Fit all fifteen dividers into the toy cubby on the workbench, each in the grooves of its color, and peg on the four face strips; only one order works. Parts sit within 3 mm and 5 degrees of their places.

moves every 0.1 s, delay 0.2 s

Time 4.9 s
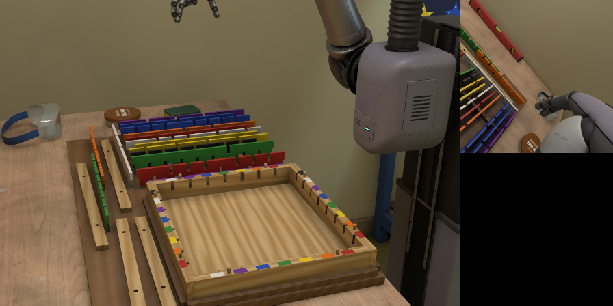C523 R477578634508600498404507473081t513489603i520589604m505590605r492534556e542535587

R486545472498504478500e483507508
R486549467500505476500e481508509
R486551462501506476500e480510509
R486552458503506477500e479512510
R486552453504506480500e478513511
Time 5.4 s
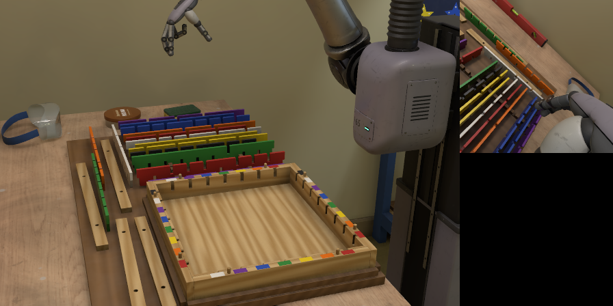C523 R472597623538592493409536478081t513489603i520589604m505590605r492534556e534538591

R485551449505506483500e478514511
R485547444506506486500e478515512
R485542439506506491500e478516512
R483536434504507496500e480517513
R482529430501508500500e481517513
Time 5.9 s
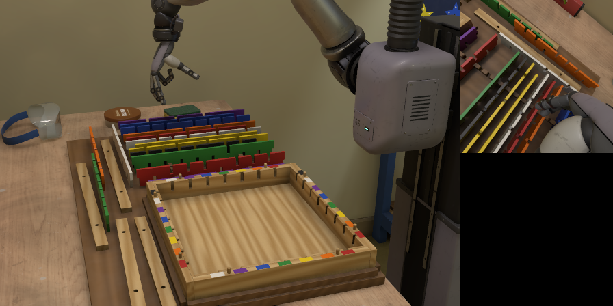C523 R466618603562578494421561489081t513489603i520589604m505590605r492534556e525545595

R480520429499509505500e481517513
R478512431498507509500e483517512
R476505438500503515500e485517510
R474501447501497519500e487516507
R473496455502493522500e489514505
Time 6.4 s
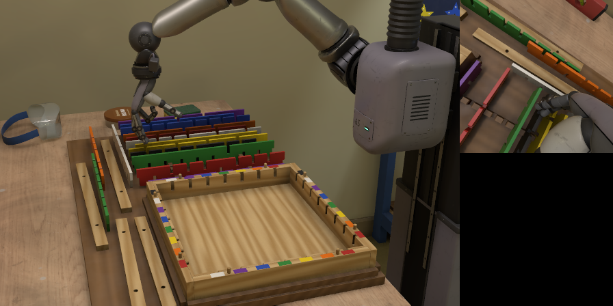C523 R457629575558581490419559498081t513489603i520589604m505590605r492534556e517552600

R472492460502491524500e490513503
R472487463501491524500e491512503
R472483466499491524500e492511502
R474481468498491523500e493510502
R477480472498491522500e495508502
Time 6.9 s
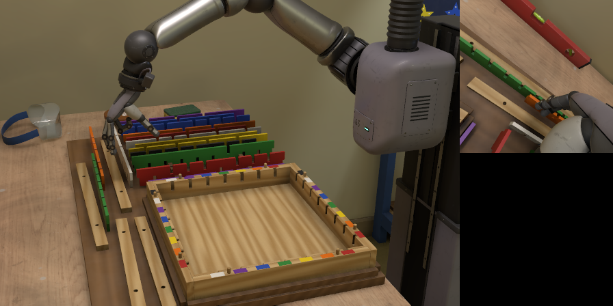C523 R444627557531595497405530490081t513489603i520589604m505590605r492534556e512558602

R481481475499491519500e495508501
R484482479500492517500e496507501
R487485484500493514500e496506501
R490487487500494512500e498504501
R494491491500495509500e498503500
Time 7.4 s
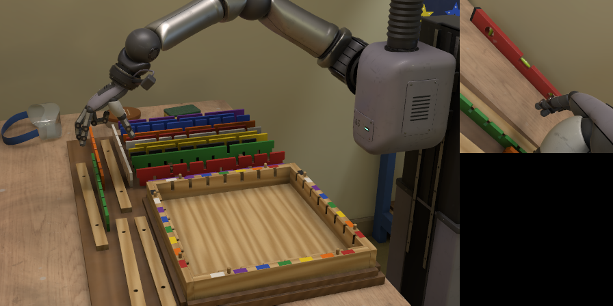C523 R433620546503600498403502478081t513489603i520589604m505590605r492534556e510562602

R497494494e499502500
R499496496500498503500
hold
hold
hold
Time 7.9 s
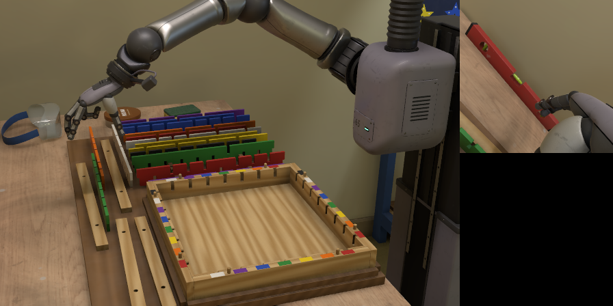C523 R430617543493600497404492472081t513489603i520589604m505590605r492534556e510562602

hold
hold
R502499500
R503498500
hold
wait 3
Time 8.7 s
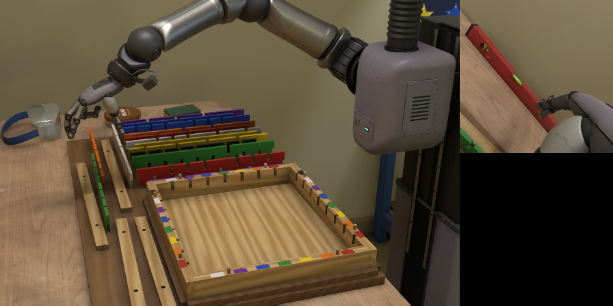C523 R431616543492600497404492472081t513489603i520589604m505590605r492534556e510562602

R501503499t500507501i500490501m500493500
R501507499t500512501i500485501m500488500
R502511499t500513501i500487500m500488500
R502511499t500512500i500489500m500488500
R502511499t500512500i500488500m500488500
R501511499t500513500i500488500m500488500
R501511499t500512500i500488500m500488500
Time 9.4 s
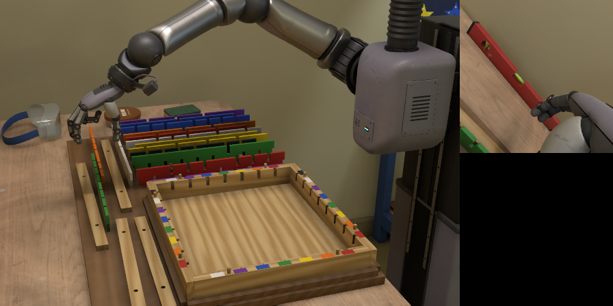C523 R431620543493600497404492472055t513505605i520571605m505574605r492534556e510563602

R501511499t500511500i500488500m500488500
R501511499t500510500i500494500m500488500
R501511499t500509500i500494500m500495500
R501511499t500504500m500495500
R501511500t500504500m500497500
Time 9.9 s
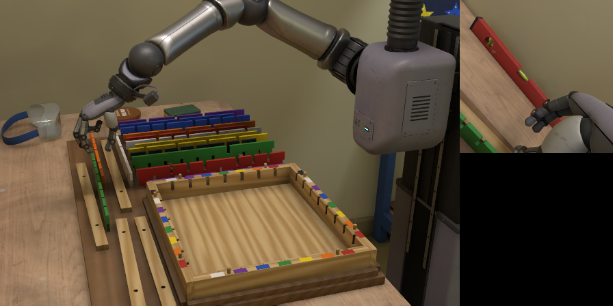C523 R431625543493600497404492472021t513522605i520555605m505555606r492534556e509564601

R501511500t501509497i499495498m500494498r500500499
R501511499t500502500i500499500m500499500
R501511499i500501500
R501511499501500500500
R501511499r500500501
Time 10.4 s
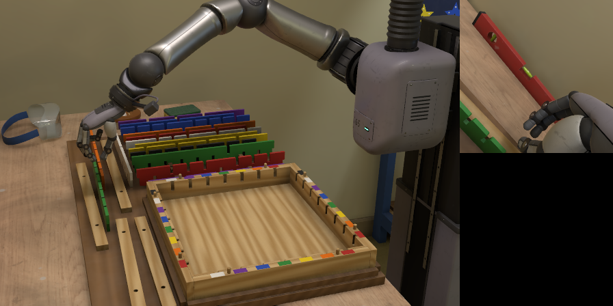C523 R430630543493600497404492472009t513529604i520550605m505551605r492534555e508566600

R501511499e497506500
R501511499
R502511500
R502511500
R502510499
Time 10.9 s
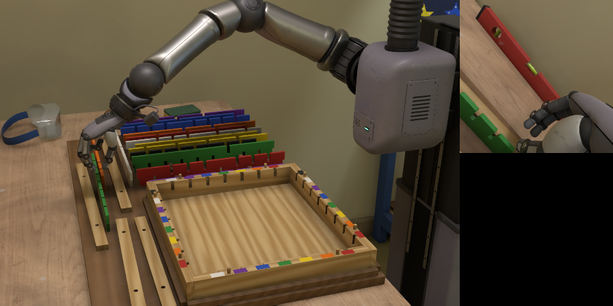C523 R430635542493600498404492472012t513527605i520552605m505552606r492534556e507568599

R501507499
hold
hold
hold
hold
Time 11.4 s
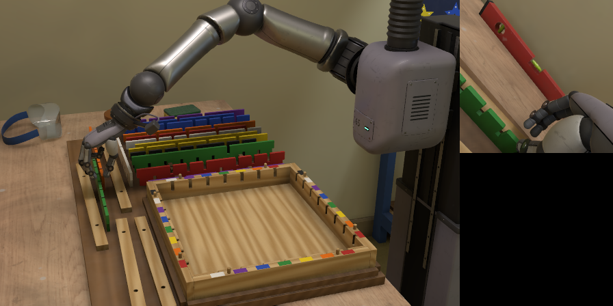C523 R430639542493600498404492472012t513527605i520552605m505552606r492534556e506569599

R501507499
R500515499
R500520499
R501518499
R502511499
hold
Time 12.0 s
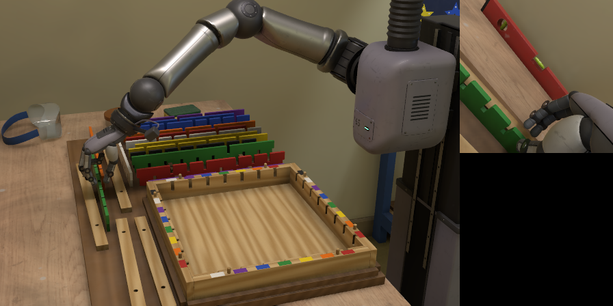C523 R430644542493600498404492472012t513527605i520552605m505552606r492534556e506571597

hold
hold
Rt500505500i500496500m500495500
Rt500506500
Rt500506500i500495500m500494500
Rt500506500i500495500m500494500
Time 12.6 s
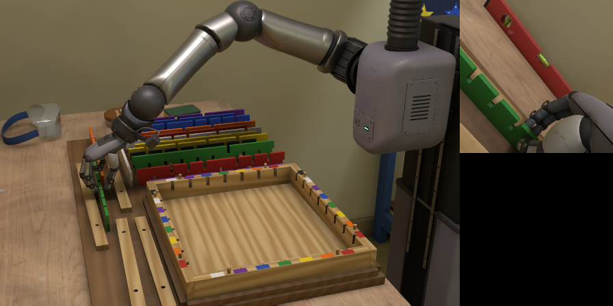C523 R430646542493600498404492472008t513529605i520550605m505550606r492534556e505572597

Rt500501499i500495500m500499499
Rt500507498i500498499m500497498r500500499
Rt501515494i499496497m499494496r500500498
Rt502522491i498493496m499491495r500500497
Rt503522490i498491496m499490495
